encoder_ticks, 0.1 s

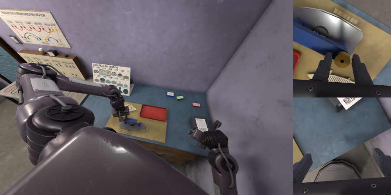R joints -5 11 -24 119 -14 -92 40, 433 -101 237, 34 0 -94, 0 -100 0, 110. L joints 55 86 -97 111 -50 -17 156, 297 400 142, 1 0 -100, -73 69 -1, 36. Torso joints 932. Head 36 51. Camera 115 47 837, 51 37 -78, 59 -81 0
1989,2177,1779,3403,1886,1003,2506,110,2669,3021,942,3309,1484,1859,3822,36,932,2458,2629

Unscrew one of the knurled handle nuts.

1989,2177,1779,3403,1886,1003,2506,110,2669,3022,942,3309,1486,1861,3819,36,932,2457,2629
